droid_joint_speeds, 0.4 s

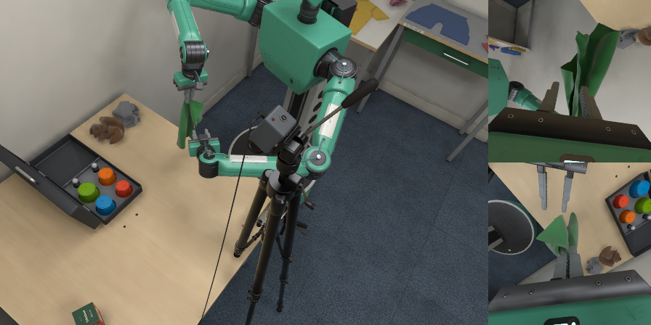R joints 114 17 -100 85 -73 88 -13, 617 -17 409, 9 -3 -100, 98 -17 10, 3. L joints 74 33 -79 73 -31 78 -88, 617 59 287, -44 -84 -31, 89 -46 0, 37. Torso joints 622. Base. Camera 1176 810 1418, -44 -39 -81, -76 64 11

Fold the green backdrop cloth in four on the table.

[0.00, 0.00, 0.00, 0.00, 0.00, 0.00, 0.00, 0.95, 0.00, 0.00, 0.00, 0.01, 0.00, 0.00, 0.00, 0.66, 0.000, 0.000, 0.000, 0.000]
